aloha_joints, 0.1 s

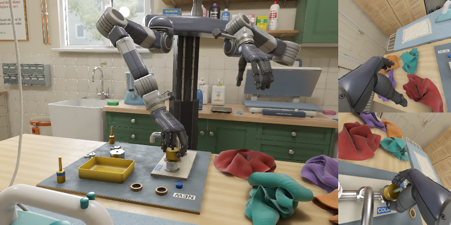R joints 50 95 -139 83 -39 7 138, 526 -268 86, 0 0 -100, 84 54 0, 49, tips 15 15 124, 23 79 126, 6 78 125, -10 40 66, -21 39 59. L joints 10 82 -74 87 45 -93 68, 547 -15 309, 0 0 -100, -100 0 0, 96, tips 15 12 123, 21 -106 124, 4 -106 125, -13 -107 122, -28 -104 102. Torso joints 720. Base. Camera 1223 -492 352, -94 28 -18, 28 96 3
[0.179, 1.435, -1.285, 1.510, 0.794, -1.628, 1.184, 1.00, 0.015, 0.012, 0.123, 0.021, -0.106, 0.124, 0.004, -0.106, 0.125, -0.013, -0.107, 0.122, -0.028, -0.104, 0.102, 0.866, 1.650, -2.422, 1.455, -0.689, 0.124, 2.415, 0.51, 0.015, 0.015, 0.124, 0.023, 0.079, 0.126, 0.006, 0.078, 0.125, -0.010, 0.040, 0.066, -0.021, 0.039, 0.059, 0.720, 0.000, 0.000, 0.000]

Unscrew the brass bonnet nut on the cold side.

[0.178, 1.436, -1.284, 1.512, 0.794, -1.629, 1.186, 1.00, 0.015, 0.012, 0.123, 0.021, -0.106, 0.124, 0.004, -0.106, 0.125, -0.013, -0.107, 0.122, -0.028, -0.104, 0.102, 0.824, 1.689, -2.485, 1.483, -0.645, 0.050, 2.481, 0.51, 0.015, 0.015, 0.124, 0.023, 0.079, 0.126, 0.006, 0.078, 0.125, -0.010, 0.040, 0.066, -0.021, 0.039, 0.059, 0.720, 0.000, 0.000, 0.000]
